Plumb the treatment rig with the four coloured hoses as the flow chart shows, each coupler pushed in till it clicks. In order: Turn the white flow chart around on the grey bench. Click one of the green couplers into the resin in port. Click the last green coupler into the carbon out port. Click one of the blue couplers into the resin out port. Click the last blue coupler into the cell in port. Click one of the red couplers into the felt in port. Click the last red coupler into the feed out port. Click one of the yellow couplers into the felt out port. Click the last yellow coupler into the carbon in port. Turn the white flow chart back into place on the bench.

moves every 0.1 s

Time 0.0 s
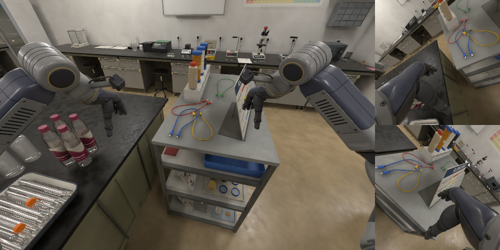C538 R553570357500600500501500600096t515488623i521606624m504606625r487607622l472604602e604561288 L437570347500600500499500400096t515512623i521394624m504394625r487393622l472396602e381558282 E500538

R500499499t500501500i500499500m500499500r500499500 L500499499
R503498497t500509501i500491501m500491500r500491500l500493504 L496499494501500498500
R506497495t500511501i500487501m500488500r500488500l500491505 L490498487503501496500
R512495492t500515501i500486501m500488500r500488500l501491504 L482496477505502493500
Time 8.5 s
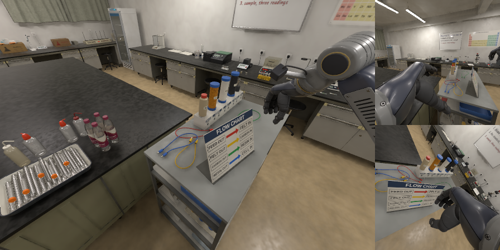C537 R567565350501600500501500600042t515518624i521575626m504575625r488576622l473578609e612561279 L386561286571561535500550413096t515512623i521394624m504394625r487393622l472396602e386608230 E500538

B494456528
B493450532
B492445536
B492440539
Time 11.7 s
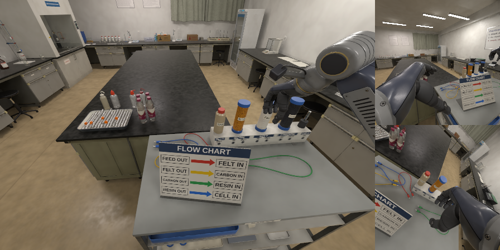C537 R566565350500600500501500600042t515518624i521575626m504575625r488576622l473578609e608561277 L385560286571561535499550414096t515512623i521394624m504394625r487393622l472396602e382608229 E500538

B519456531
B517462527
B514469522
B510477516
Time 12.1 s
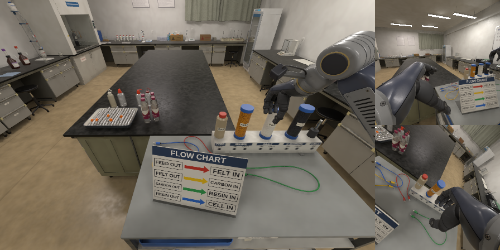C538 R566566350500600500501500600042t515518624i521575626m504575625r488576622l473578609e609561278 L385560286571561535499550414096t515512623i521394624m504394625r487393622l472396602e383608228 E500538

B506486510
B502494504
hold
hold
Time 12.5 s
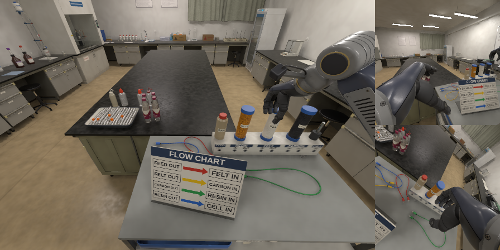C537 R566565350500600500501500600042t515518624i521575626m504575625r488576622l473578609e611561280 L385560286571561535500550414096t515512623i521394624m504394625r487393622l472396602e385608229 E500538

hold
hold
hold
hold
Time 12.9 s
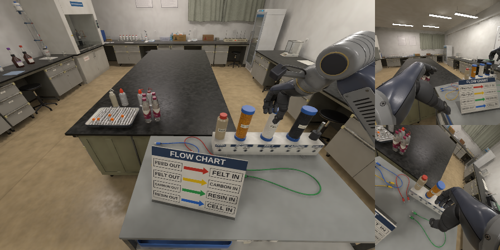C537 R566565350500600500501500600042t515518624i521575626m504575625r488576622l473578609e611561280 L385561286571561535499550414096t515512623i521394624m504394625r487393622l472396602e385608229 E500538

hold
hold
hold
R492502498499501500500
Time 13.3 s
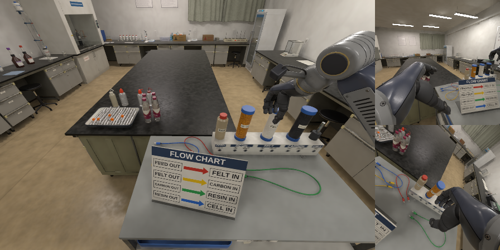C537 R566565350500600500501500600042t515518624i521575626m504575625r488576622l473578609e611561280 L385561286571561535499550414096t515512623i521394624m504394625r487393622l472396602e385608229 E500538

R483506499498501500500
R472510499497502500500
R463513498496503500500
R455515497496503500500e483488520
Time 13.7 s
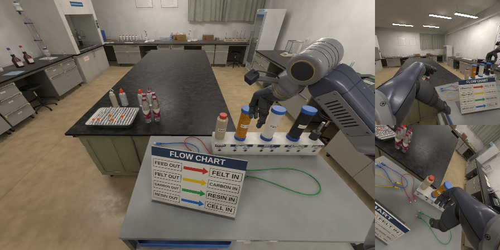C537 R554570350500600495504505600042t515518624i521575626m504575625r488576622l473578609e606560287 L385560286571561535499550414096t515512623i521394624m504394625r487393622l472396602e385608229 E500538

R451516497495504500500e481480520
R450516497495504501500e475486524
R450517497495504501500e470497527
R451517498495504501500e467491525
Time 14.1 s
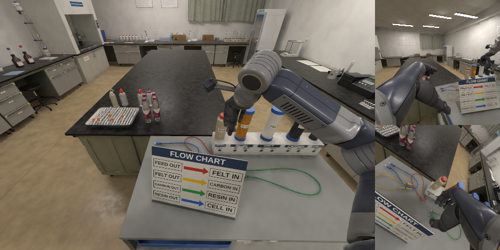C537 R529578349499599486511514598042t515518624i521575626m504575625r488576622l473578609e595555298 L385561286571561535500550414096t515512623i521394624m504394625r487393622l472396602e386608229 E500538

R451517498495504501500e466487522
R451517497495503501500e464493521
R452517497495503501500e459499521
R456518497496504501500e460503518
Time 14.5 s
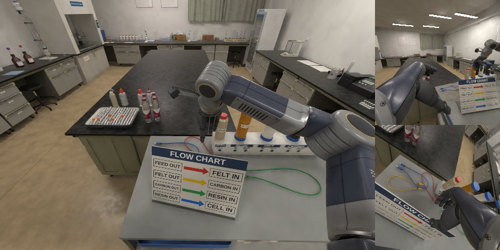C537 R507586348497598478516522596042t515518624i521575626m504575625r488576622l473578609e579551307 L385561286571561535500550414096t515512623i521394624m504394625r487393622l472396602e386608229 E500538

R461518498496503501500
R471517498497502501500
R482516498
R492512498500501501500
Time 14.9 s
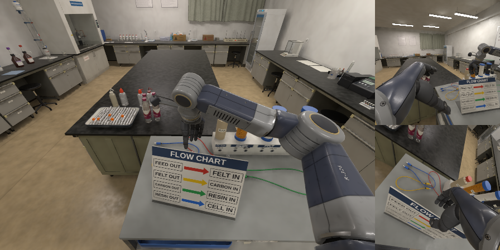C537 R495594348496597475519525595042t515518624i521575626m504575625r488576622l473578609e567555312 L386561286571561535500550414096t515512623i521394624m504394625r487393622l472396602e386608228 E500538

R498508498
R500504498
hold
hold
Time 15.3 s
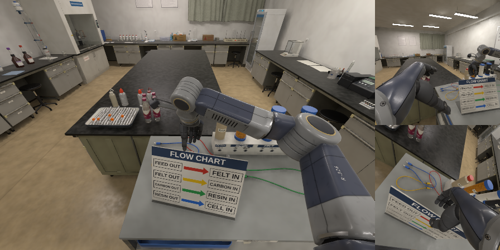C537 R495596348495597475519526595042t515518624i521575626m504575625r488576622l473578609e566556312 L386561286571561535500550414096t515512623i521394624m504394625r487393622l472396602e386608229 E500538

R504499499
R508500500
R514500500
R518501500
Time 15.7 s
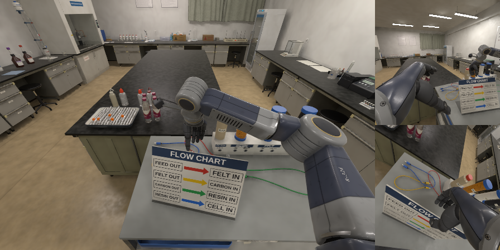C537 R498596348495597475519525595042t515518624i521575626m504575625r488576622l473578609e569557311 L386561286571561535500550414096t515512623i521394624m504394625r487393622l472396602e386608229 E500538

R520501500e516500495
R520502500
R518503499
R516505499
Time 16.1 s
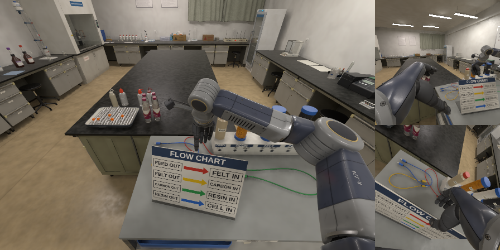C537 R506597348495597475519525595042t515518624i521575626m504575625r488576622l473578609e576557309 L386560286571561535500550414096t515512623i521394624m504394625r487393622l472396602e385608229 E500538

R511509498
R507513496
R504515495
R501517494
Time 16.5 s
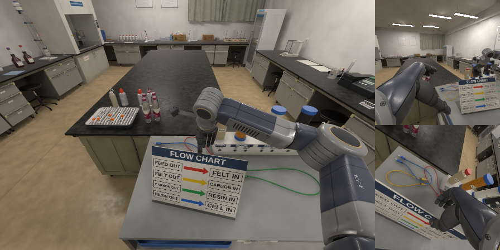C537 R509603347495597475519526595042t515518624i521575626m504575625r488576622l473578609e579561308 L385560286571561535499550414096t515512623i521394624m504394625r487393622l472396602e385608229 E500538

R500517494e502506499
R501517494
R501516494
R500514495
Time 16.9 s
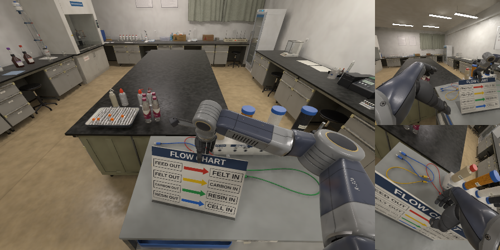C537 R508611345495597475519526595042t515518624i521575626m504575625r488576622l473578609e580565307 L386561286571561535500550414096t515512623i521394624m504394625r487393622l472396602e386608229 E500538

R500510496
R501507497
hold
hold
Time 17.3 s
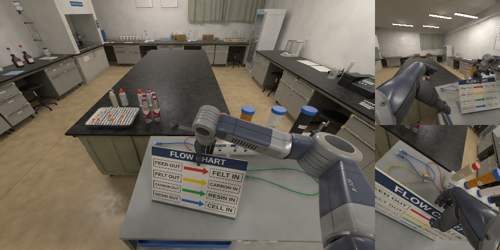C537 R508614345495597475519526595042t515518624i521575626m504575625r488576622l473578609e580567307 L386561286571561535499550414096t515512623i521394624m504394625r487393622l472396602e386608229 E500538

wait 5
Rt500505500i500494500m500495500r500495500l500495500
hold
Rt500505500i500494500r500495500l500495500
Rt500504500i500494500m500495500r500495500l500495500
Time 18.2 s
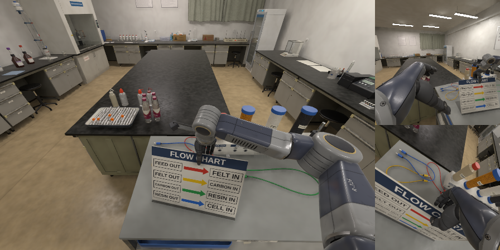C537 R508614345495597475519526595032t515523624i521569626m504571625r488571622l472573609e580567307 L386561286571561535499550414096t515512623i521394624m504394625r487393622l472396602e386608229 E500538

Rt500504500i500494500r500495500l500495500
Rt500504500i500494500m500495500r500495500l500495500
Rt500504500i500494500m500495500r500495500l500495500
Rt500499500i500494500m500495500r500495500l500495500
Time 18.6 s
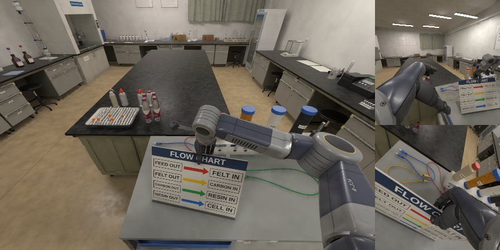C537 R508614345495597475519526595022t515526625i521562626m504565625r488565622l472567609e580567307 L386561286571561535500550414096t515512623i521394624m504394625r487393622l472396602e386608229 E500538

R502500499t500499500i500494500m500495500r500494500l500495500
Ri500493500m500495500r500494500l500495500
Ri500493500m500495500r500494500l500495500
Ri500494499m500495500r500494500l500495500
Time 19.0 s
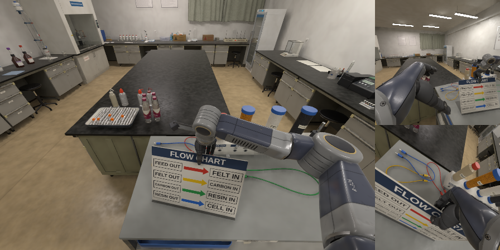C537 R508614345495597475519526595017t515525625i521555626m504559625r488558622l472561609e581567307 L386561286571561535499550414096t515512623i521394624m504394625r487393622l472396602e386608229 E500538

Ri500496499m500495500r500494500l500495500
Rm500495500r500495500l500495500
Rm500495500l500495500
Rt500507499i500498500m500500499
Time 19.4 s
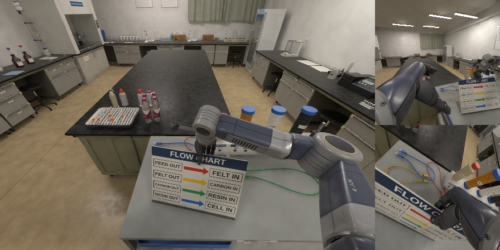C537 R508614345495597475519526595012t515525625i521551625m504553625r488552622l472555609e581567307 L386561286571561535500550414096t515512623i521394624m504394625r487393622l472396602e386608229 E500538

Rt501517496i499493497m500498498
Rt503527492i499487495m500496497r500496500l501495500
Rt503531488i498485493m500493497
Rt503528489
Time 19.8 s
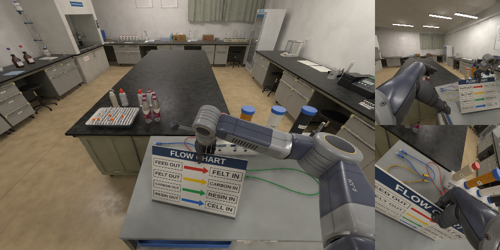C537 R508614345495597475519525595002t515532624i523550626m504549622r487548622l472550609e581567307 L386561286571561535499550414096t515512623i521394624m504394625r487393622l472396602e386608229 E500538

Rt503527489i496481491m501496499l500499500
Rt502528489i495480490
Rr500499499
hold
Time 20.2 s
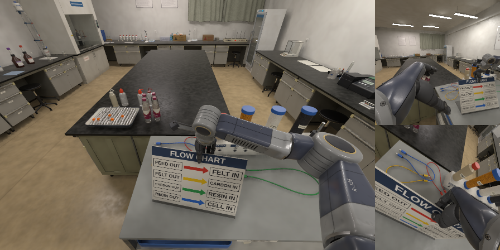C537 R508614345495597475519525595001t515533624i521550625m505547623r487548622l472549609e581567307 L386561286571561535500550414096t515512623i521394624m504394625r487393622l472396602e386608229 E500538

Rr501495498
R501499498
R501498497
R501497495
R500495493
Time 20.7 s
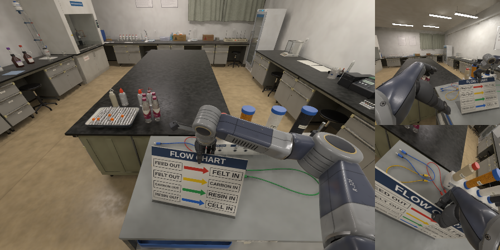C538 R508613344495597475519525595001t515533624i521550625m505547623r487547622l472549609e581567306 L386561286571561535499550413096t515512623i521394624m504394625r487393622l472396602e386608228 E500538

R499493491
R499490490
R500488490
R500485490499500500500
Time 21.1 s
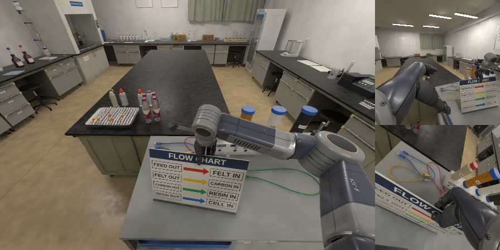C537 R507610340495597475519525595001t515532624i521550625m505547623r487547622l472549609e581566307 L386561286571561535500550414096t515512623i521394624m504394625r487393622l472396602e386608228 E500538

R499483490e497489502
R499481491e499487501
R499480491500499500500
R498479491
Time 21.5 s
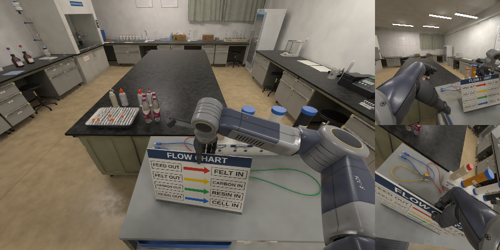C537 R507603336495597475519525595001t515532624i521550625m505547623r488546622l472549609e580562307 L386561286571561535499550414096t515512623i521394624m504394625r487393622l472396602e386608228 E500538

R497480492499498500500e498487501
R495479494499497500500e498478500
R492481494499495500500t504528488m500497498r501498498e497479500
R489484493500493500500e493487502
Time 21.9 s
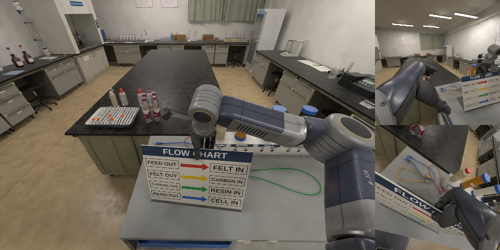C537 R504594334497597474514526596001t515532624i521550625m505547623r488546622l472549609e578553307 L385560286571561535499550413096t515512623i521394624m504394625r487393622l472396602e385607228 E500538

R486488493500491501500e492494503
R484491493499488501500
R482493493499486500500i497479490r500499499
R481495494500485500500
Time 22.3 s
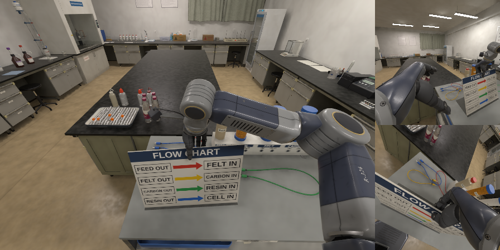C537 R496591331501596474497526596001t515533624i521550626m505547623r488547621l472549609e574551309 L386561286571561535500550414096t515512623i521394624m504394625r487393622l472396602e385608228 E500538

R481497494500484501500
R481497494500484501500
R482497494500484500500
R483498494500484500500e489499503
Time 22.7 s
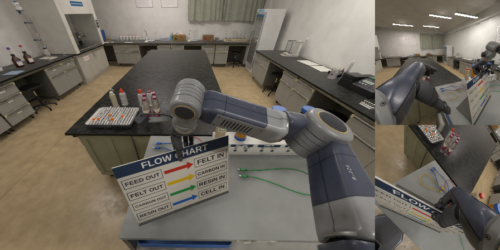C537 R488591329508597475473526593001t515532624i522549625m505547623r488548621l472549609e568552311 L386561286571561535499550414096t515512623i521394624m504394625r487393622l472396602e386608228 E500538

R484499494500483501500
R484498495500483501500
R484498495500484500500
R485498494500484500500
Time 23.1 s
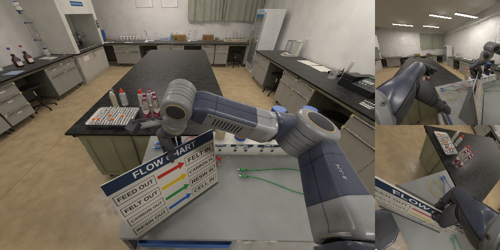C537 R480591328513597478450526583001t515532624i522549625m505547623r488548621l472549609e564554312 L386561286571561535499550414096t515512623i521394624m504394625r487393622l472396602e386608228 E500538

R485498494500483500500
R485498494500483500500
R485498495499484501500
R486498495499484501500
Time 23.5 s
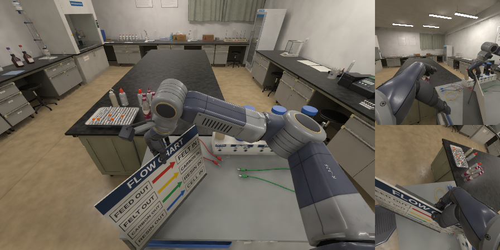C537 R473591326518597482431526567001t515532624i522549625m505547623r488548621l472549609e558556313 L386561286571561535500550414096t515512623i521394624m504394625r487393622l472396602e386608228 E500538

R486498494500483500500
R485498494500483500500m500496498r500499500
R485499494500484500500
R485499494500484500500
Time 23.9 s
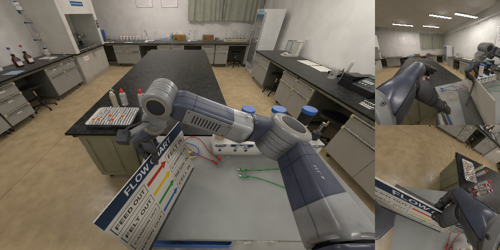C537 R466592324523597487416526547001t515532624i522549625m505547623r487548622l472549609e552558314 L386561286571561535499550414096t515512623i521394624m504394625r487393622l472396602e386608228 E500538

R485500494500483500500
R484500494500483500500
R484500494500484500500
R484500493500484500500t505528488r501497499
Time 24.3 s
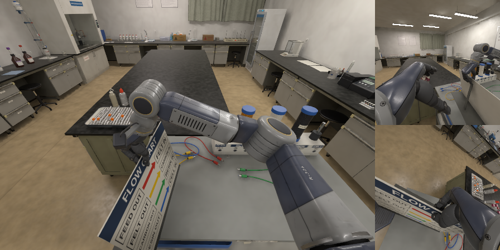C537 R459593323525597493406526524001t515532624i522549625m505547623r487548622l472549609e545560314 L386561286571561535500550414096t515512623i521394624m504394625r487393622l472396602e386608228 E500538

R483501493500484500500
R483502493500484500500
R483503493500484500500e480501497
R482503494500485500500e479500496
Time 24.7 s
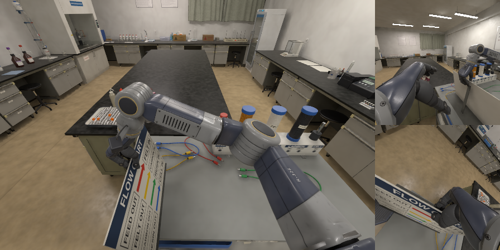C537 R451595320526597500403526499001t515532624i522549625m505547623r488547622l472549609e536561313 L386561286571561535500550414096t515512623i521394624m504394625r487393622l472396602e386608228 E500538

R483503494500487500500e478500496
R485503493500488500500e480501495
R487503494501490500500e483501495
R489502495501492500500e485499496
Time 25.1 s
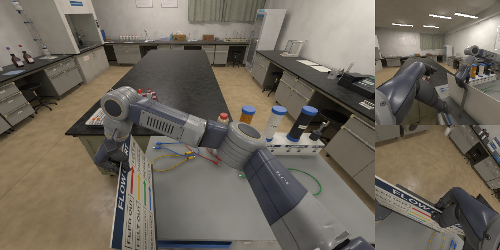C537 R443597319525597505405526482001t515532624i522549625m505547623r488547622l472549609e528562311 L386561286571561535500550414096t515512623i521394624m504394625r487393622l472396602e386608228 E500538

R492501496500494500500e487498496
R494500497500495500500
R497500497
hold
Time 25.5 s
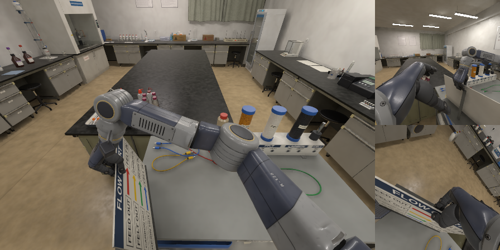C537 R440599318525597507407526474001t515532624i522549625m505547623r488547622l472549609e524562310 L386561286571561535499550414096t515512623i521394624m504394625r487393622l472396602e386608228 E500538

R501498498t505529488m500496497r500499500
hold
hold
R502500500
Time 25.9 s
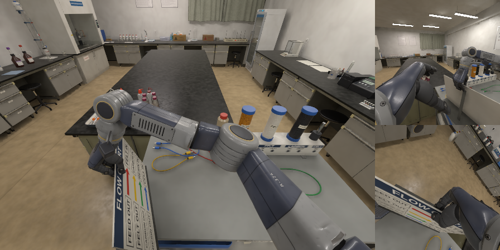C537 R440599318525597507407526475001t515532624i522549625m505547622r488548622l472549609e524562310 L386561286571561535499550414096t515512623i521394624m504394625r487393622l472396602e386608228 E500538

R502504501r500497499
R503509503
R503512504
R503514504
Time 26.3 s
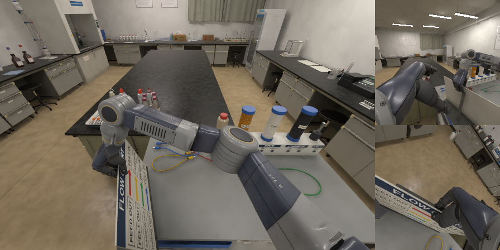C537 R440603320525597507407526475001t515532624i522549625m505547622r487547622l472549609e525564310 L386561286571561535500550414096t515512623i521394624m504394625r487393622l472396602e386608228 E500538

R503514503
R503512502
R501508500
R498507498
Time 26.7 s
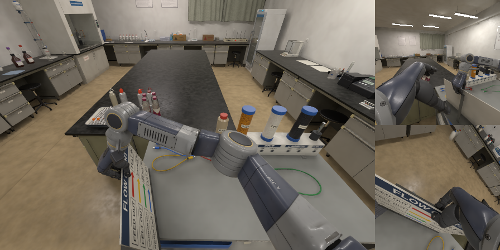C537 R440610321525597507407526475001t515532624i522549625m505547622r487547622l472549609e525568310 L386561286571561535499550414096t515512623i521394624m504394625r487393622l472396602e386608228 E500538

R495506496
R492504496
R490503495
R490503496
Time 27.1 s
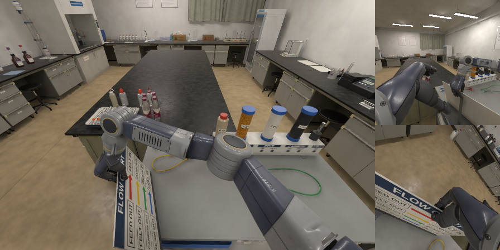C537 R437612320525597507407526475001t515532624i521549625m505547622r487548622l472549609e521569309 L386561286571561535500550414096t515512623i521394624m504394625r487393622l472396602e386608229 E500538

R491503496r501497498l501499499
R493502497e493497496
R496501497
R498501497
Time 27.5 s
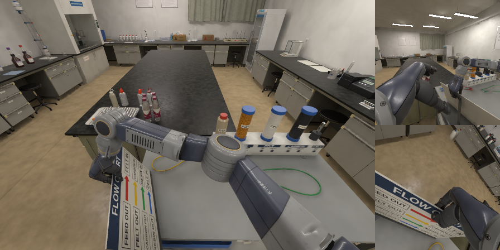C537 R433613320525597507407526475001t515532624i521549625m505547622r487547622l473549609e518568307 L386561286571561535499550414096t515512623i521394624m504394625r487393622l472396602e386608229 E500538

hold
hold
hold
R501503498t504522492i498485493m500497499
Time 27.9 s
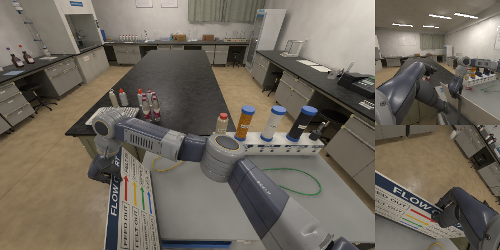C537 R432613320525596507407526475001t515532624i521548625m505547622r487547622l473549609e517568307 L386561286571561535500550414096t515512623i521394624m504394625r487393622l472396602e386608229 E500538

R501502498t501508498i499495498m500499500r500499500l500499500
Rt500499500i500501500m500501500r500501500l500501500
R500501498t501499500i501502501m500503500r500503500l499502500
R500500498t501498500i501504501m500504500r500504500l500504500
